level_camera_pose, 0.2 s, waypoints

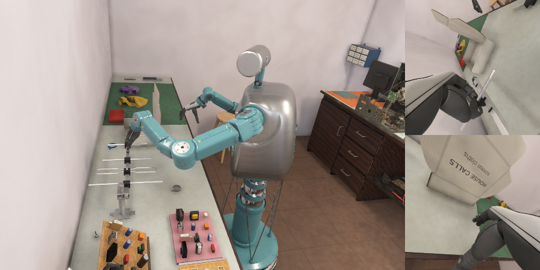R -13 784 1663, 0 100 0, -96 0 27, 96, tips 15 -12 123, 21 106 124, 4 106 125. L -299 723 1204, -40 91 -9, 21 0 -98, 19, tips 16 -30 124, 21 -64 125, 5 -64 125. Base. Camera 886, 4 47 88, 100 -9 0
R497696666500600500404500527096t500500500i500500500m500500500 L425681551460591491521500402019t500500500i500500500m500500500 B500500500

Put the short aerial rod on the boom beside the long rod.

L425682551460591491523500403004t501483494i500513496m499506497
